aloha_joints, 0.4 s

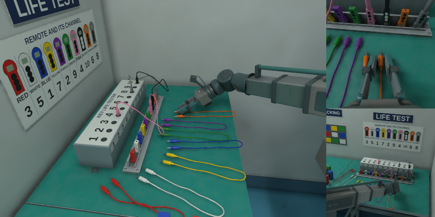R joints -48 79 80 80 54 -52 105, 429 637 21, -13 81 -57, 99 16 0, 20. Torso joints 579. Base. Camera -385 571 538, 83 15 -53, 16 -99 -4
[-0.837, 1.381, 0.080, 0.080, 0.937, -0.907, 1.825, 0.21, 0.579, 0.000, 0.000, 0.000]

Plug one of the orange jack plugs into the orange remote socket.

[-0.837, 1.379, 0.080, 0.080, 0.938, -0.906, 1.823, 0.00, 0.579, 0.000, 0.000, 0.000]
